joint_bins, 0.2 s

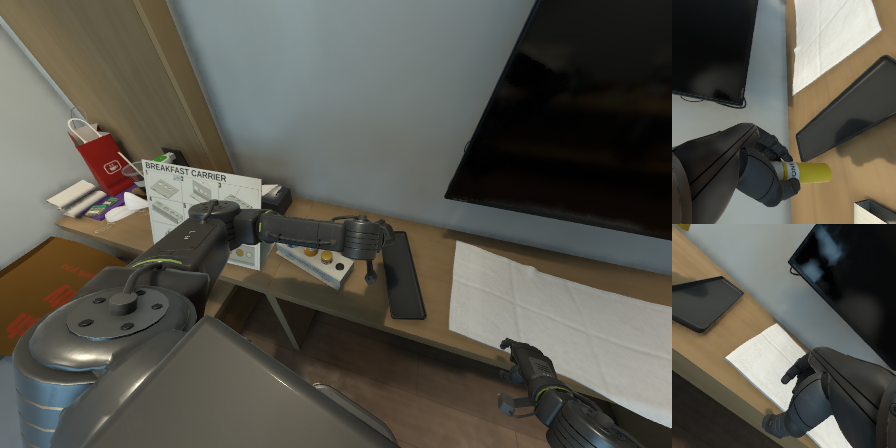R joints 27 74 -73 131 -5 -50 83, 402 -239 78, 20 3 -98, 97 14 20, 27, tips 12 12 105, 12 67 106, 5 37 62, -8 34 55, -18 33 50. L joints 54 43 -74 124 19 -81 30, 494 124 169, 30 39 -87, -80 60 -1, 18, tips 13 -25 104, 18 -55 105, 4 -56 105, -10 -50 102, -23 -52 92. Torso joints 738. Base. Camera 123 37 656, 59 32 -74, 48 -88 0

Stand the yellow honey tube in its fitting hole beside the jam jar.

128 128 128 128 128 128 128 87 128 128 128 128 128 128 128 128 128 128 128 128 128 128 128 166 164 96 151 147 144 144 11 128 128 128 128 128 128 128 128 128 128 128 128 128 128 128 128 128 128 128
